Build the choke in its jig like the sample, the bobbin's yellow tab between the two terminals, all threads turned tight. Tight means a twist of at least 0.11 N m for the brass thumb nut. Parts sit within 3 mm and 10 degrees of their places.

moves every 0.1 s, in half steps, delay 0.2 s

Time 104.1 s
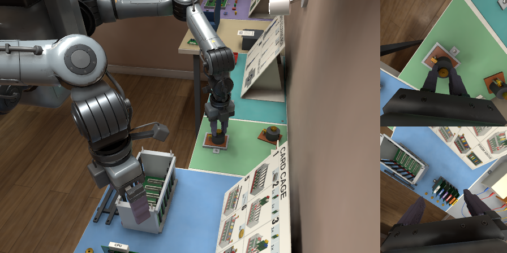C541 R465625343504600499560497420094e389540336 L520692465500600500592500540030e493594527

hold
L500500500500508500500
L500500500500546500500
L500500500500588500493e500476492
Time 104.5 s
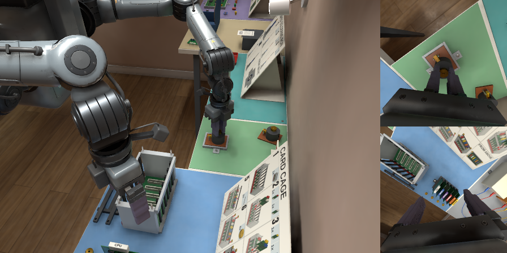C541 R465625343504600499560497420094e389540336 L520692465500600500583500556021e493594527

L500500500500606500504
L500500500500606500500
L500500500502606500500e500474484
L500500500502608500500
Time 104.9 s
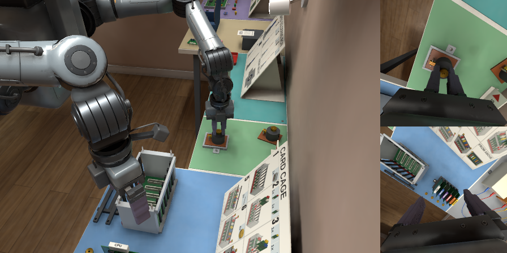C541 R465625343504600499560497420094e389540336 L520692465500600500600500494021e493590526

L500500500500608500500e496466482
L500500500500608500500
L500500500500608500500e498486494
L500500500500606500500e500496496
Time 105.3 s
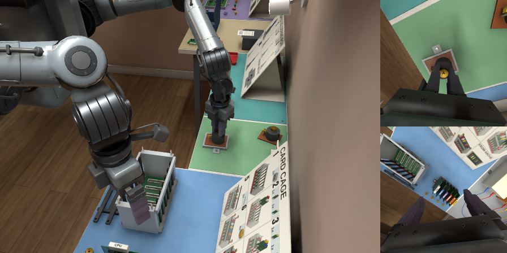C541 R465625343504600499560497420094e389540336 L520692465500600500571500430021e493584523

L500500500500606500500e500498498
L500500500500608500500e500502500
L500500500500608500500e500498498
L500500500500608500500e500500500
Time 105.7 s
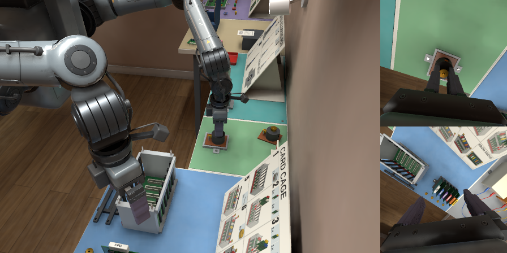C541 R465625343504600499560497420094e389540336 L520692465500600500487500401021e492581521

L500500500502608500500e500500498
L500500500500608500500e500500498
L500500500500608500500e500500500
L500500500500606500500e500498498
